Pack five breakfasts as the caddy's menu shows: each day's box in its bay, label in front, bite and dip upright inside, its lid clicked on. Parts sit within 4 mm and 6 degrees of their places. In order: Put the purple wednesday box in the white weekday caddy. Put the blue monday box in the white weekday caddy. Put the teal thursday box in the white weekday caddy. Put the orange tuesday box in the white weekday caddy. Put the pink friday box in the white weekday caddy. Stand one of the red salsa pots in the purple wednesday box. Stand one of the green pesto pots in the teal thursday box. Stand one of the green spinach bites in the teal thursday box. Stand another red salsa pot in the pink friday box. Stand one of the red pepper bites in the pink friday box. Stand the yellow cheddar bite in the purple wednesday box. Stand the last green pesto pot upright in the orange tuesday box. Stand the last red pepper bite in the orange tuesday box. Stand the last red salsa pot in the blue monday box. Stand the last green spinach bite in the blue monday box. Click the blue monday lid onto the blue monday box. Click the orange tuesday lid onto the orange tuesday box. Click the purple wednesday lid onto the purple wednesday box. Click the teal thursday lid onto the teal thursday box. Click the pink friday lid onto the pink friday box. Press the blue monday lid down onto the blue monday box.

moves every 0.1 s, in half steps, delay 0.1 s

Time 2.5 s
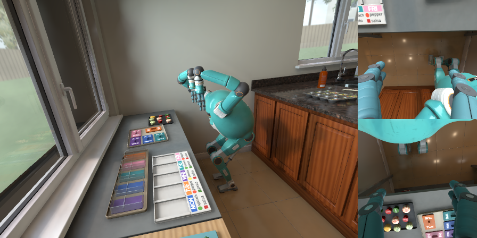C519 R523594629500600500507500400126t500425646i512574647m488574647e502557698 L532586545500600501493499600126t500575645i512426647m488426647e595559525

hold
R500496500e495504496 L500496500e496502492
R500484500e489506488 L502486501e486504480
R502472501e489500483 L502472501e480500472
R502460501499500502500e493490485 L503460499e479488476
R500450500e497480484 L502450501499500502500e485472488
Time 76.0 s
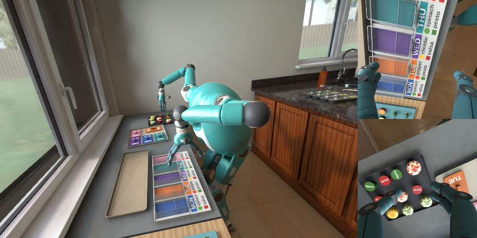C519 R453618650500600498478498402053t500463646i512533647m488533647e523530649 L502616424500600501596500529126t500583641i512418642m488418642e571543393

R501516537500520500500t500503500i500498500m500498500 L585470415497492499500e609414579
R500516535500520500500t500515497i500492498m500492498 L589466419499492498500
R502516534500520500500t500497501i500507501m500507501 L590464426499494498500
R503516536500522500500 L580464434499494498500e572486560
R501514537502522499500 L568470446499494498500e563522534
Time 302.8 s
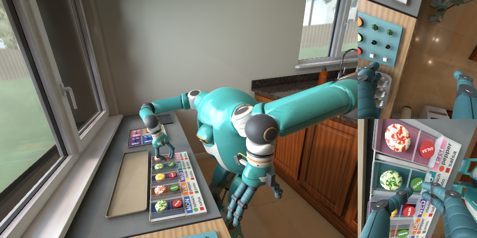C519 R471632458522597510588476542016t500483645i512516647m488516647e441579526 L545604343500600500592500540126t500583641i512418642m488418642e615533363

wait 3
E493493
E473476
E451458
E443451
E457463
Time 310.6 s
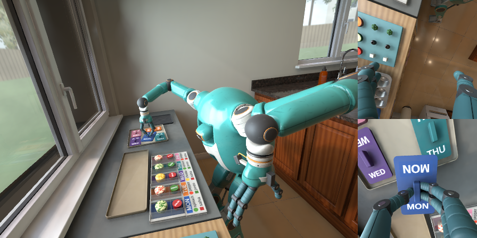C519 R435628528502600499599498485009t500486645i512512646m488512646e473555588 L545604343500600500592499540126t500583641i512418642m488418642e614533363

R542504375501542498500e421548436
R544504376499542498500
R542504375498542499500
R542504375500542500500
R542502375500542500500
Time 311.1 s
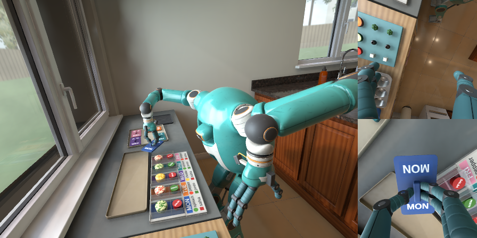C519 R447629493502600499586497449009t500486645i512512646m488512646e451568565 L545604343500600500592500540126t500583641i512418642m488418642e614532363

R542504375498542499500e448530377
R543504373498542499500
R543502373498542499500
R543502373498542499500
R544504376501540498500
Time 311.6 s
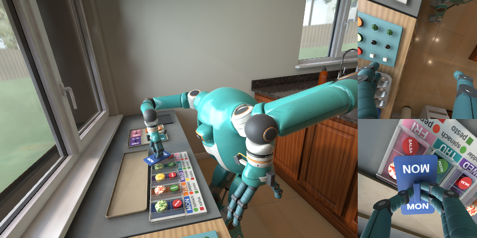C519 R458630458501600498560497420009t500486645i512512646m488512646e441576528 L545604343500600500592500540126t500583641i512418642m488418642e615533363

R544504376500540500500
R542502375498542499500
R542502377498540499500
R537502392498534499500e535496393
R531504411498528499500e534494416
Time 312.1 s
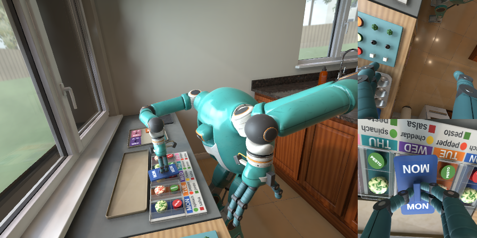C519 R470631424501600498526498403009t500486645i512512646m488512646e447577494 L545604343500600500592500540126t500583641i512418642m488418642e614533363

R520504441498520499500
R512504468498510499500
R505502485498504501500
R502500492499502502500
R501500498500502500500
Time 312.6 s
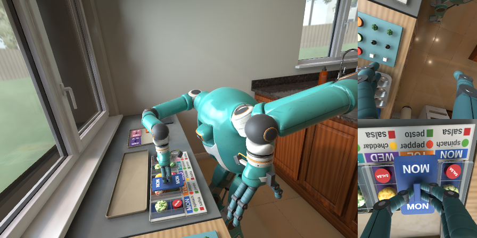C519 R474632412500600497513497401009t500486645i512512646m488512646e452577485 L545604343500600500592500540126t500583641i512418642m488418642e615533363

R500500500
hold
hold
hold
R499500489
R499500475
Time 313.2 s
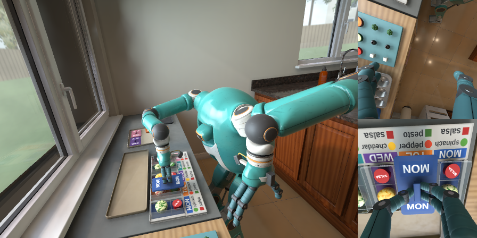C519 R474632411500600497512497401009t500486645i512512646m488512646e452577484 L545604343500600500592500540126t500583641i512418642m488418642e615533363

R500500452
R499500435
R500500425
R499500422500500500500
R499508435
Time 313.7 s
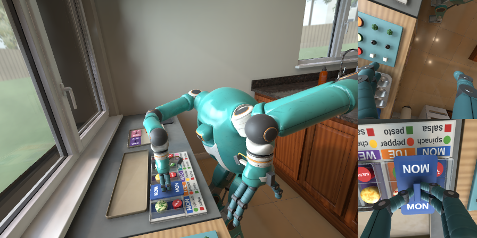C519 R473632396500600498512498401009t500486645i512512646m488512646e463575469 L545604343500600500592500540126t500583641i512418642m488418642e615533363

R499514454
R499518477
R498516493
R500516500
R500514500
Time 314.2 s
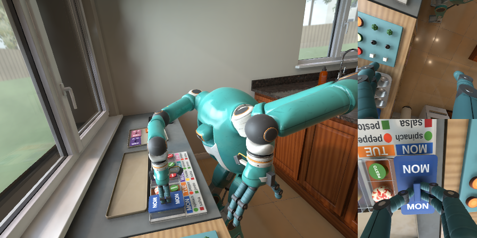C519 R473636387500600498512498401009t500486645i512512646m488512646e469577464 L545604343500600500592500540126t500583641i512418642m488418642e615533363

hold
hold
hold
R500508500
R500516500
R500522500
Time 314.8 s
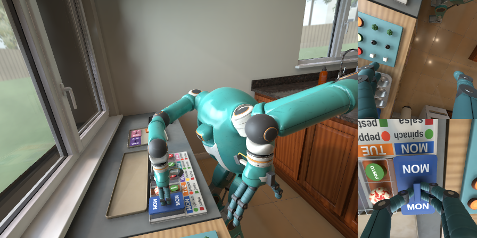C519 R473637387500600497513497401009t500487644i512512646m488512646e469577464 L545604343500600500592500540126t500583641i512418642m488418642e615533363

R500528500
R500530500
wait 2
R500518500
R500508500
R499500502
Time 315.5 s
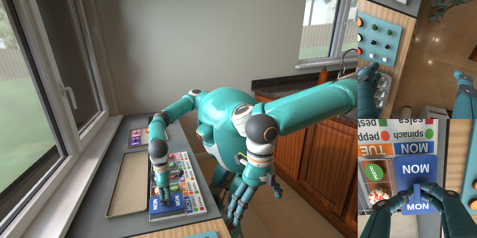C519 R473637387499600497513497401009t500486644i512512646m488512646e469578463 L545604343500600500592499540126t500583641i512418642m488418642e614533363

R499494502
R500492500
R500492500
hold
R500498500
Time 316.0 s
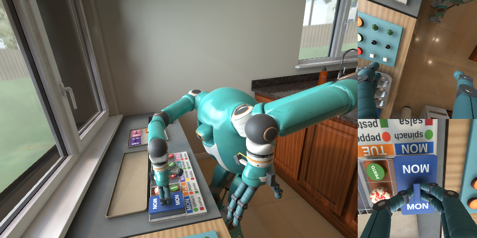C519 R473636387500600497512497401009t500486644i512512646m488512646e469577464 L545604343500600500592500540126t500583641i512418642m488418642e615533363

hold
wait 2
R500504500
R500508500t500511496i500491497m500491497
Rt500504499i500497499m500497499
Rt500499500i500501500m500501500
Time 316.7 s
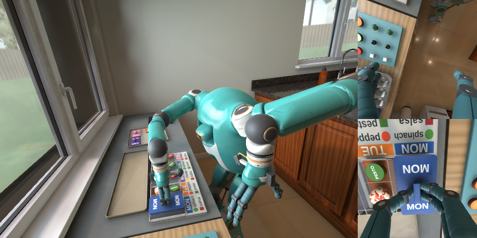C519 R473637387500600497512497401010t500486645i512512646m488512647e469578464 L545604343500600500592500540126t500583641i512418642m488418642e615533363

Rt500498500i500502500m500502500
Rt500497500i500503500m500503500
Rt500496500i500504500m500504500
Rt500489500i500510500m500511500
hold
Ri500507500
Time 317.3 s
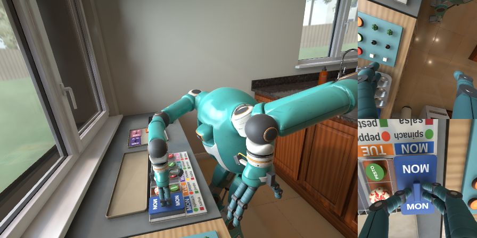C519 R473637387500600497512497401029t500476645i512521647m488522647e469578464 L545604343500600500592500540126t500583641i512418642m488418642e615533363

hold
hold
Ri500501500
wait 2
R500488500
R500472500e499476498
R499446502t500501501
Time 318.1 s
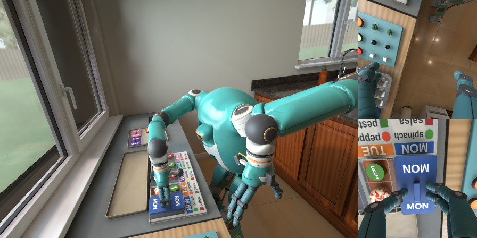C519 R473635387500600497512497401035t500473645i512525647m488525647e469575464 L545604343500600500592500540126t500583641i512418642m488418642e615533363

R497430510501500498500t500503501i500497500m500497500
R490438545t500501500i500498500m500498500
R481454582502498501500t500507498i500494499m500493499
R474480611t500504499i500498499m500497499
R473496623t500509498i500494498m500494498e422508610
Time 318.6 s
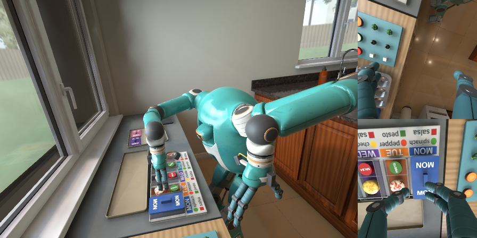C519 R470620400500600498513498401027t500477645i512521646m488521646e456571478 L545604343500600500592500540126t500583641i512418642m488418642e615532363

R473506630t500499501i500501500m500502500
R472508632502498501500i500502501
R473506630
R473508630
R473508630501498498500e481504632
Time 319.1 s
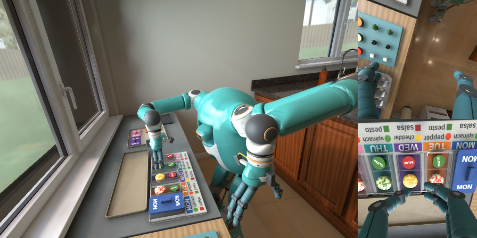C519 R463621435500600498514498401027t500478645i512522646m488522646e442574511 L545604343500600500592500540126t500583641i512418642m488418642e615533363

R473508630e491498637
R473508630502498501500e503494635
R473510628
R474506626
R473504628502498499500
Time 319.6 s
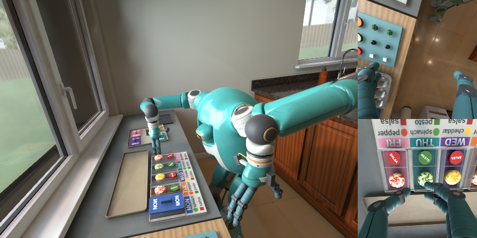C519 R456623470500600497515497401028t500477645i512522647m488522646e445572549 L545604343500600500592500540126t500583641i512418642m488418642e615533363

R473506628
R474506626
R474506626500498500500
R474506626
R473506628
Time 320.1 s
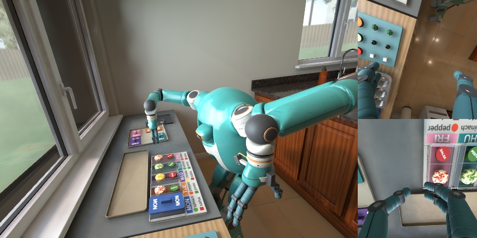C519 R449625505501600497517497402028t500477645i512522647m488522646e466561583 L545604343500600500592500540126t500583641i512418642m488418642e615533363

R472504625502498501500
R472504625
R472506625
R472506625500498500500
R472506625e560456510
